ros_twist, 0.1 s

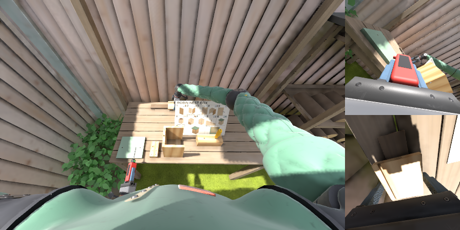R 920 -17 796, 0 20 -98, -100 1 0, 100. L 308 268 838, 100 1 1, 0 -71 71, 42. Base. Head 0 52. Camera 138 4 1644, 61 0 -79, 0 -100 0

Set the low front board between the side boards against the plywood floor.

right_twist: {linear: {x: 0.001, y: 0.000, z: 0.029}, angular: {x: 0.00, y: 0.00, z: 0.00}}
right_gripper: {position: 0.080}
left_twist: {linear: {x: 0.000, y: 0.000, z: 0.000}, angular: {x: 0.00, y: 0.00, z: 0.00}}
left_gripper: {position: 0.032}
cmd_vel: {linear: {x: 0.000, y: 0.000}, angular: {z: 0.00}}
head: {pan: 0.00, tilt: 0.00}
